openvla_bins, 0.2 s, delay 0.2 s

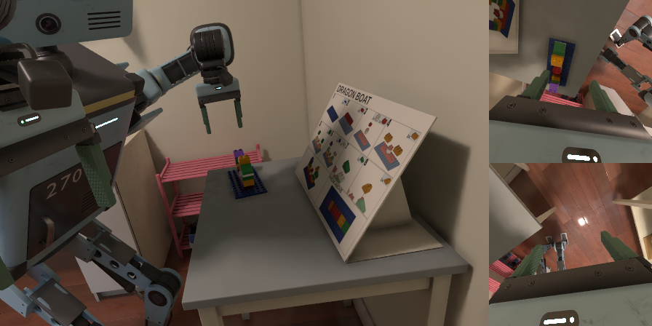R -178 62 286, 15 91 39, -31 41 -86, 110. L -56 -102 816, 15 91 39, -97 21 -11, 77. Base. Camera 423, -15 -91 -39

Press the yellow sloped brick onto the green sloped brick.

128 128 128 128 128 128 255 126 127 128 128 128 128 178 128 128 128
